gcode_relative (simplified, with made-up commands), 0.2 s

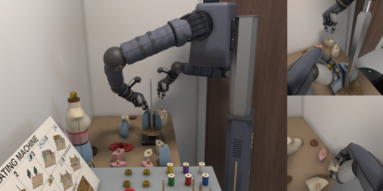R 380 -200 172, 12 17 -98, 77 -64 -2, 11, tips 15 28 124, 15 65 125, 6 44 74, -10 40 66, -22 39 59. L 365 45 172, -53 -13 -84, -22 98 -2, 0, tips 15 -36 124, 16 -58 126, 7 -45 63, -10 -43 56, -22 -42 51. Base. Camera -230 1330 680, 41 -86 -29, -91 -42 -3

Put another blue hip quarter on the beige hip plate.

T1 G91 G1 X0.0 Y0.0 Z0.0 A0.0 B0.0 C0.0 S10.9
T2 G91 G1 X-2.2 Y-1.3 Z-4.8 A0.0 B0.0 C0.0 S0.0
